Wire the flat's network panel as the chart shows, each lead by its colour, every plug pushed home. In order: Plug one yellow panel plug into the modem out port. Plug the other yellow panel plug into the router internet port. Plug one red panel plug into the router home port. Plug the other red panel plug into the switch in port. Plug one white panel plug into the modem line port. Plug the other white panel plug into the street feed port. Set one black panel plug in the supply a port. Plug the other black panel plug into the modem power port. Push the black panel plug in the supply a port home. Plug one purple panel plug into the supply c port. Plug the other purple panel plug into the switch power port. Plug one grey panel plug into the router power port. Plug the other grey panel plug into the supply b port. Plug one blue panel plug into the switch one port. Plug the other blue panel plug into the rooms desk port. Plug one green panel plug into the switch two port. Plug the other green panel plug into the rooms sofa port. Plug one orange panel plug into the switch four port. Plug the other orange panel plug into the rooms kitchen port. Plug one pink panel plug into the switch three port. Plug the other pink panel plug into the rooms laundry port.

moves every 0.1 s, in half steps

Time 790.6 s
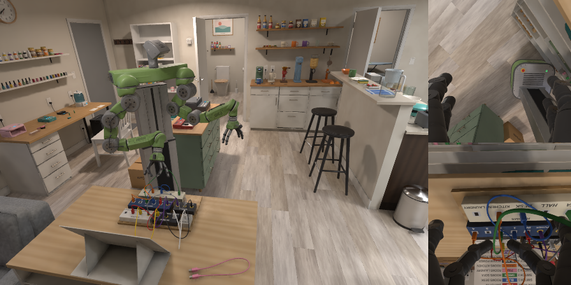C525 R391710586490585448598501483126t518417642i518582643m482518646r482482646e322659600 L523676639500600500419500441126t518574647i518426647m482426647r482574647e456641664

R507438537
R505466521
R501488509
hold
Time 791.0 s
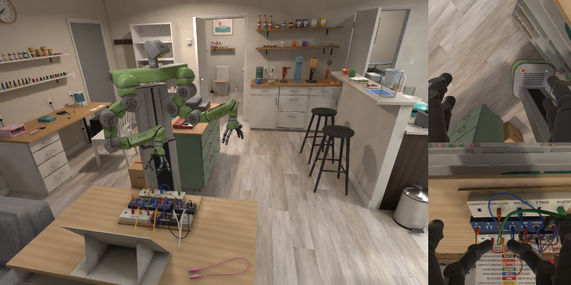C525 R392704589490585448598501482126t518417642i518582643m482518646r482482646e327657595 L524676639500600500419500441126t518574647i518426647m482426647r482574647e456641664

hold
R505484497504492499500
R511468492509484499500
R521452488515476497500e484514536
